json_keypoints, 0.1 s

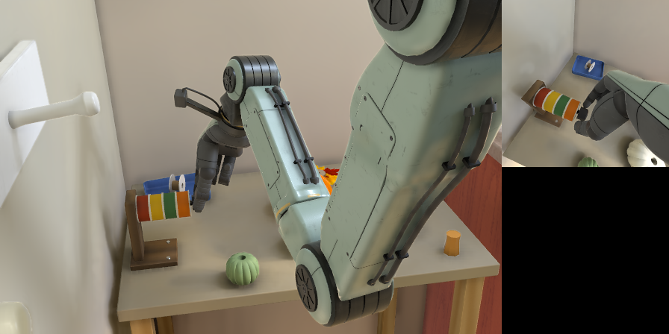R 632 -47 112, -6 41 -91, 87 -42 -25, 21, tips 20 29 148, 20 84 150, 8 54 83, -13 48 75. Camera -188 354 613, 76 -48 -44, -55 -83 -5
{"arm": {"points": [639.1, -97.0, 221.1, 613.9, -38.6, 117.2, 649.6, -56.0, 106.9], "thumb": [19.7, 28.6, 148.4], "index": [19.9, 83.5, 149.6], "middle": [8.3, 54.0, 82.6], "ring": [-13.5, 48.4, 74.8]}}

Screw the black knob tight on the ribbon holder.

{"arm": {"points": [637.8, -95.9, 221.6, 615.0, -39.2, 116.4, 649.1, -55.9, 107.3], "thumb": [19.3, 29.2, 147.9], "index": [19.7, 83.7, 149.5], "middle": [8.3, 52.0, 87.6], "ring": [-13.5, 48.4, 78.3]}}
